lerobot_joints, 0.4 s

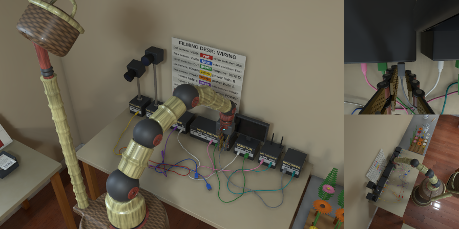R joints 11 42 24 66 0 48 -12, 726 -132 921, -1 0 -100, 1 -100 0, 16. Torso joints 296. Base. Camera -595 -626 2271, 66 41 -63, 52 -85 -1
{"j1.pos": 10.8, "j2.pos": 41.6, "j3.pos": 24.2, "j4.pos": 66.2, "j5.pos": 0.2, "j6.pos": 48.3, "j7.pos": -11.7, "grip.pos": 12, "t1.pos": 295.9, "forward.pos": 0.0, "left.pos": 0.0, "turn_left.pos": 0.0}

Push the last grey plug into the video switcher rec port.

{"j1.pos": 10.8, "j2.pos": 42.5, "j3.pos": 23.7, "j4.pos": 65.1, "j5.pos": 0.2, "j6.pos": 49.0, "j7.pos": -11.6, "grip.pos": 0, "t1.pos": 295.9, "forward.pos": 0.0, "left.pos": 0.0, "turn_left.pos": 0.0}
